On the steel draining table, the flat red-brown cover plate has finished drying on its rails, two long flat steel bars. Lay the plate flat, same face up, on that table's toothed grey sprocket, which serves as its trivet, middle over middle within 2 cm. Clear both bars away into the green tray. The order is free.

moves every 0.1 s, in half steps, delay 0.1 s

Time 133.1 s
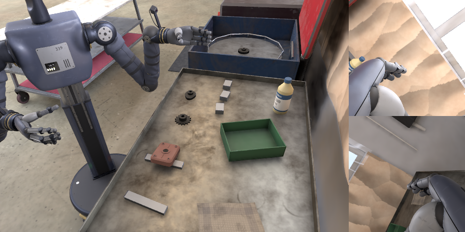C540 R396623404596492527528510404096t515488623i521606624m504606625r487607622l472604602e291676451 L514592472540494409409502460096t515512623i521394624m504394625r487393622l472396602e458672529

hold
L500502496
L497508481506504501500
L493522455514512500500
L485540427523520500500e512492516
L477562403532526499500e514490522
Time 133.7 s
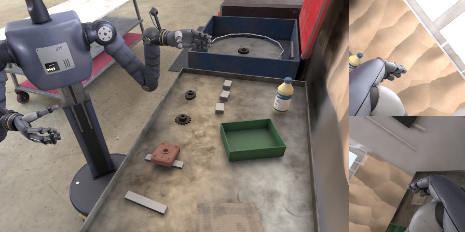C540 R396623404596492527528510404096t515488623i521606624m504606625r487607622l472604602e291676451 L513596465535501406406505465096t515512623i521394624m504394625r487393622l472396602e458672529

L468584388539530499500e517488523
L455608384547534499500e519486523
L443630387552538500500e521484527
L436650401555538501500e521482527
L432660422554536499500e521482527
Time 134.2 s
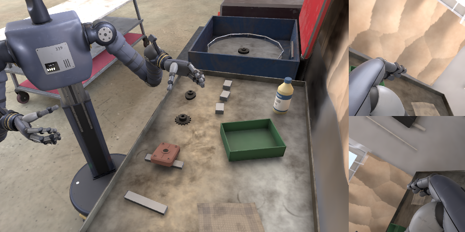C540 R396623404596492527528510404096t515488623i521606624m504606625r487607622l472604602e291676451 L501625436507539408401513498096t515512623i521394624m504394625r487393622l472396602e463669534

L433662445550534501500e519482526
L439652467546530502500e518482524
L448632485540526501500e514484519
L460604499531520500500e512488516
L473568505522514501500e507492512
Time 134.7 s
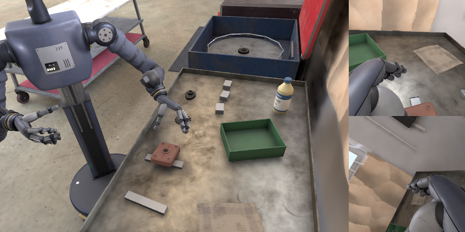C540 R396623404596492527528510404096t515488623i521606624m504606625r487607622l472604602e291676451 L485665426485573433404506529096t515512623i521394624m504394625r487393622l472396602e467665540

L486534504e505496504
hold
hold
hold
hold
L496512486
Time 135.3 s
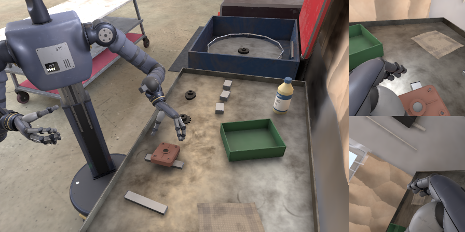C540 R396623404596492527528510404096t515488623i521606624m504606625r487607622l472604602e291676451 L482672427482577439406504533096t515512623i521394624m504394625r487393622l472396602e468664542

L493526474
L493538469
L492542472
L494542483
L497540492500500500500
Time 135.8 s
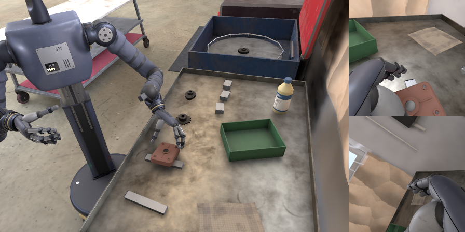C540 R396624404596492527528510404096t515488623i521606624m504606625r487607622l472604602e291676451 L480679421481577439406504533096t515512623i521394624m504394625r487393622l472396602e465667537

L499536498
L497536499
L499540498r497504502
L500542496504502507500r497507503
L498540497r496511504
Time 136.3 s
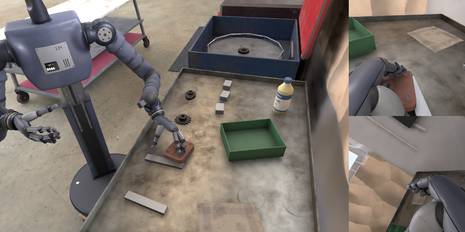C540 R395623405596492527528510404096t515488623i521606624m504606625r487607622l472604602e291676451 L480684421485576437406508533096t515512623i521394624m506391624r492385619l472396602e461670537

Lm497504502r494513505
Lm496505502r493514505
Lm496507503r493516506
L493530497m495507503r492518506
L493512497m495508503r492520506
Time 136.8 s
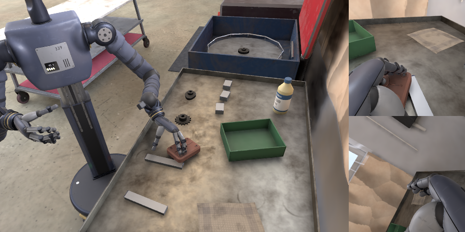C540 R395623405596492527528510404096t515488623i521606624m504606625r487607622l472604602e291676451 L481685421486576437406511533096t515512623i521394624m507390624r493384618l472395602e461670538

L495494496m495509503r492521506e522484493
L504476500507510512500m495509502r492523506e539470499
L515464505506520510500m498503500r493520505
L528470511506528506500m501497499
L540482515506534501500m502495499r499499500
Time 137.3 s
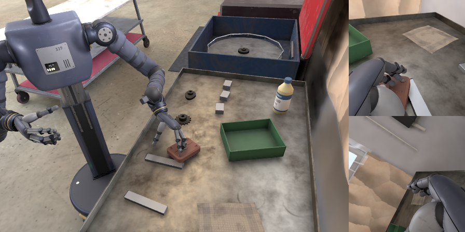C540 R395624404596492527528510404096t515488623i521606624m504606625r487607622l472604602e291676451 L482679421477578442409505542096t515512623i521394624m501398627r484407625l471396602e467665538

L544498517504536500500m502496499r502491498
R500500500 L545502515504538500500r502490498
L545506515506538499500r501489498
L546504513505534497500r502493498
L542506514503526498500
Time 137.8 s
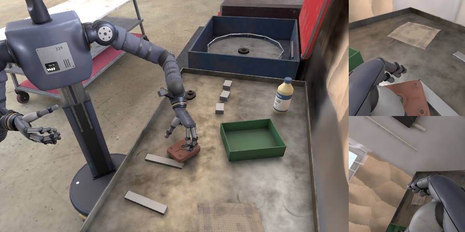C540 R396623404596492527528510404096t515488623i521606624m504606625r487607622l472604602e291676451 L492679425462581455426503568096t515512623i521394624m504394625r485397623l471395602e482647544

L537506514502518499500
L532506513500510500500
L525504510r501500500
L513500506
L504500502
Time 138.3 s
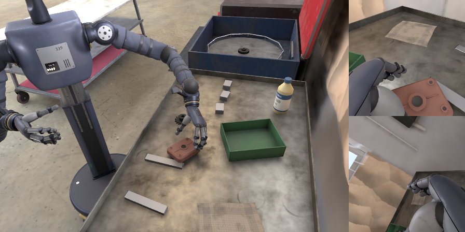C540 R396623404596492527528510404096t515488623i521606624m504606625r487607622l472604602e291676451 L502680429457582462437503578096t515512623i521394624m504394625r487393621l472395602e486641544

hold
hold
L487508491494500494500
L478516483490500492500
L476526484492500495500
L485528488496500498500
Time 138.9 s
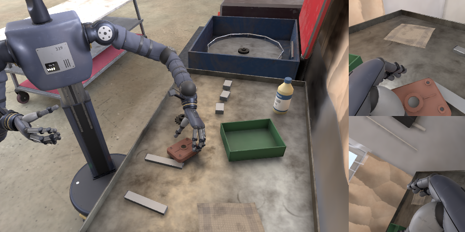C540 R396623404596492527528510404096t515488623i521606624m504606625r487607622l472604602e291676451 L500682427460582459437508577096t515512623i521394624m504394625r488393621l472395602e485643544

L493530493
L498526497
L500522500
L499518503
L498510501
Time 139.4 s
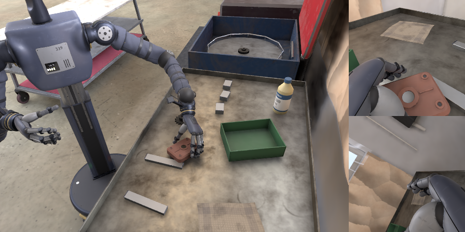C540 R396623404596492527528510404096t515488623i521606624m504606625r487607622l472604602e291676451 L498689425460582458437510577096t515512623i521394624m504394625r488393621l472395602e482647542

hold
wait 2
Lt500492501i500508501m500508500r500509500
Lt500488501i500512501m500512500r500512500
Lt500493501i500512501m500512500r500512500
Lt500500501i500504500m500505500r500505500
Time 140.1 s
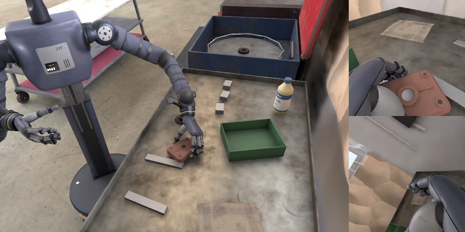C540 R395623404596492527528510404096t515488623i521606624m504606625r487607622l472604602e291676451 L498690426460582458437510577090t515507624i521402626m504401625r488401622l472395602e482648542

Lt500490502i500504501m500501500r500501500
Lt501469501i500511501m500504500r500502500l500501501
Lt502452498i499519501m500508500r500504500l500502501
R500500500 Lt502451494i499525500m500513499r500507501l500503502
Lt501453495i499527500r500508501
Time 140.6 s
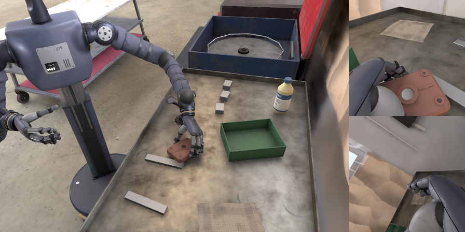C540 R395623404596492527528510404096t515488623i521606624m504606625r487607622l472604602e291676451 L498690426460582458437510577084t516503625i521404625m504403625r488404621l472395602e482648542

Li500527500m501514499
Lt500455495i500526500
Lt499455496m501513500l501503501
hold
L500488500t499456496i500524501m501512500r501507501l501502501
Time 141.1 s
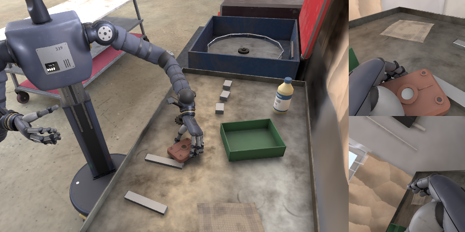C540 R396623404596492527528510404096t515488623i521606624m504606625r487607622l472604602e291676451 L498690426460582458437510577084t517503624i520404625m503404625r487404621l471397603e482648542

L500470500
L501446502500496500500t499456496m501513499l501506503
L499432510502488499500i500525500r501506500l501501501
L499434522502480499500
L497450533503472501500
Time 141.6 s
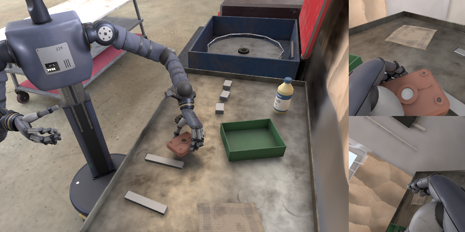C540 R396624404596492527528510404096t515488623i521606624m504606625r487607622l472604602e291676451 L498681426462582457434509575084t516503624i521404625m504404625r488404622l472398603e484644544

L498470542506466501500e497486540
L498482549506464501500
L499490550504464500500
L497496552504464500500
L497498552504464500500
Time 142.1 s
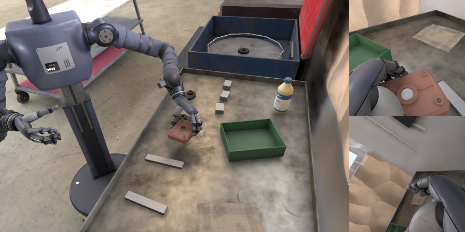C540 R396623404596492527528510404096t515488623i521606624m504606625r487607622l472604602e291676451 L498674437476584451415507552084t515503624i521404625m504404625r488404621l472395602e482642554

L497500552507464500500
L499500550507464500500
L499502550506464501500
L499504550506466501500e481518514
L497504552504466500500e481516512
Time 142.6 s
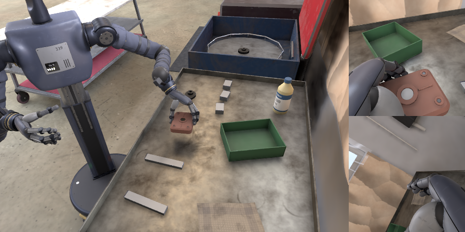C540 R396623404596492527528510404096t515488623i521606624m504606625r487607622l472604602e291676451 L499674450493586449402505522084t515503624i521404625m504404625r488404621l472395602e475648561

L498506549504472500500e481512514
L499508543504482500500e482504521
L499508536503492501500e485496526
L500506531e489492528
L499504522e492492521
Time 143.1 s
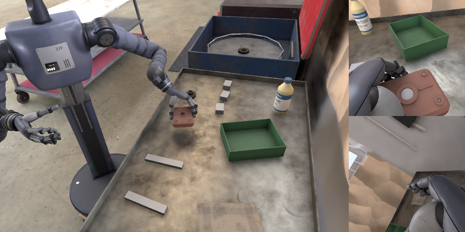C540 R396623404596492527528510404096t515488623i521606624m504606625r487607622l472604602e291676451 L499676463504587451400505501084t515503624i521404625m504404625r488404621l472395602e471650566

hold
hold
hold
L498496501t500457497r500507501
L499498513
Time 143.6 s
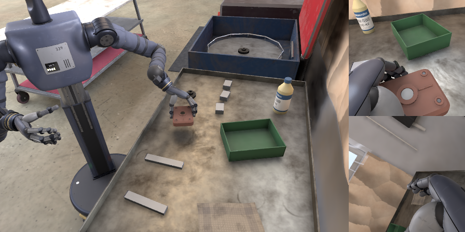C540 R396623404596492527528510404096t515488623i521606624m504606625r487607622l472604602e291676451 L499677465503587451400504501084t515503624i521404625m504404625r488404621l472395602e469649569

L499502529
L498506542
L498508549
L498512546e468488544
L500516538e472490534
